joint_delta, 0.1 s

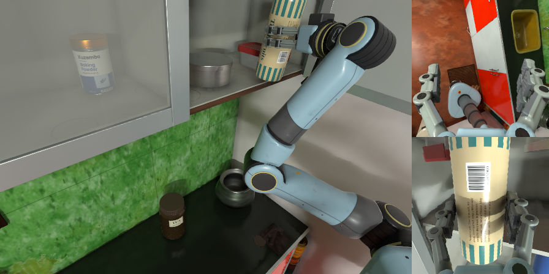R joints 109 6 100 -66 -108 -24, 318 -485 840, 39 -91 -14, 92 39 3, 71. L joints 40 128 97 128 -87 -138, 310 504 638, 59 -1 -80, 48 -80 36, 104. Torso joints 482. Camera 462 150 952, 5 -82 -57, -100 -8 3

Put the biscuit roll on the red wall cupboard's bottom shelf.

R505514438495502534492 L500500500500500500500
